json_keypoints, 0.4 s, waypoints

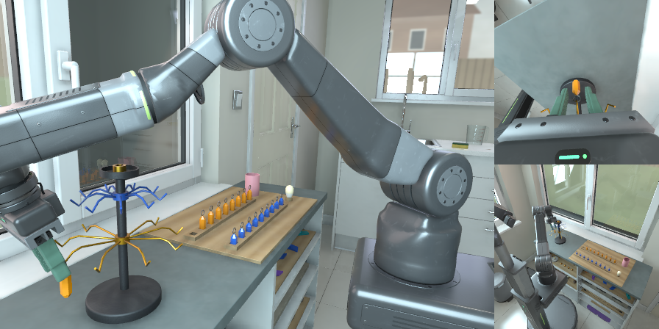R 594 360 114, -10 -32 -94, 95 -32 0, 32. Base. Camera 153 710 381, 34 -92 -19, -93 -36 3
{"arm": {"points": [606.9, 398.6, 226.7, 569.5, 368.0, 113.8, 619.1, 351.4, 114.0]}, "base": [0.0, 0.0, 0.000]}

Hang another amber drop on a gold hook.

{"arm": {"points": [650.9, 383.5, 283.0, 610.3, 361.0, 169.2, 657.1, 337.5, 169.3]}, "base": [0.0, 0.1, 0.000]}
